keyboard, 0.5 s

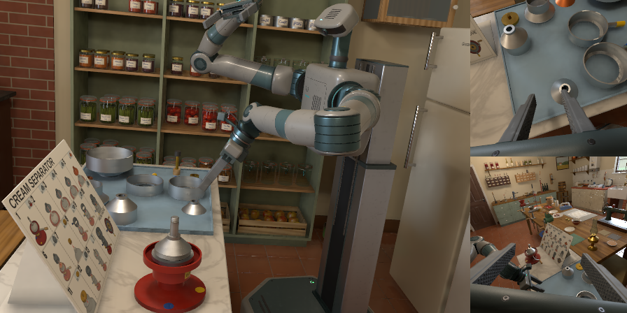R -37 4 1614, -35 32 -88, -86 27 44, 128. L -45 481 1329, -52 85 6, 12 1 99, 50. Base. Camera 601, 3 28 96, 100 -9 0

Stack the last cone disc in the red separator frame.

L> d1 f4 w18 e2
